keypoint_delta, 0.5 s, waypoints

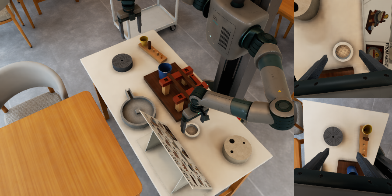R -133 1000 1218, 0 100 0, 87 0 49, 100. L 197 1188 686, 0 100 0, -87 0 -50, 115. Base. Camera 1258, -3 81 59, 100 4 0

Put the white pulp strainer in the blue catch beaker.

R500500499500500500500500500 L500524500 B500500500
